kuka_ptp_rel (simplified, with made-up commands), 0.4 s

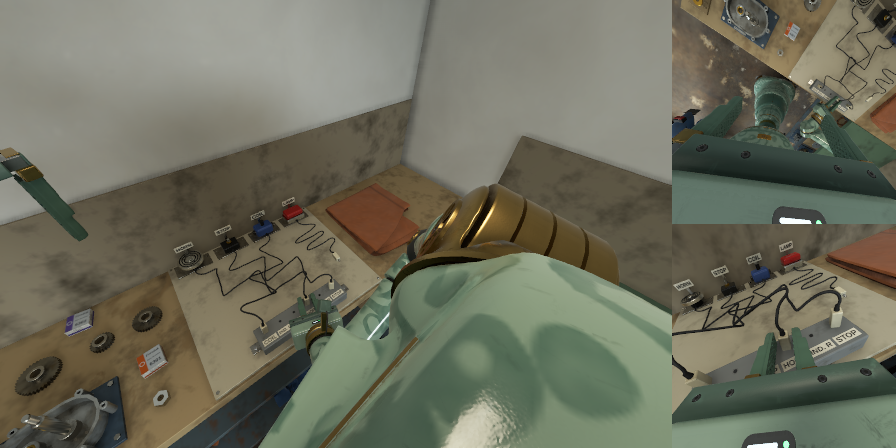R joints 16 47 -82 111 5 -127 -15, 323 -322 54, 75 -57 -35, -60 -80 0, 23. L joints 126 5 -101 81 159 -108 107, 409 -24 462, 0 0 -100, 0 -100 0, 110. Torso joints 476. Base. Camera 73 -70 650, 39 -61 -68, -84 -54 0

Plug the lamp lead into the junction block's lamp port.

R: PTP_REL {A1 -0.17, A2 2.82, A3 1.70, A4 7.27, A5 4.66, A6 -0.37, A7 -3.56}
